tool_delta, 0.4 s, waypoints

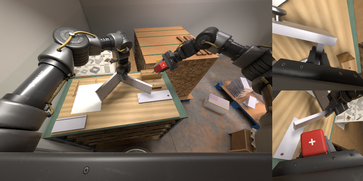R 147 396 494, -66 74 12, -53 -57 63, 42. L -86 497 512, -1 100 1, 50 0 87, 15. Base. Head 0 52. Camera 1514, 0 79 61, 100 0 0

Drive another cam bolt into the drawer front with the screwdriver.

R504521489492488568490 L542501498501500462485 B500500500
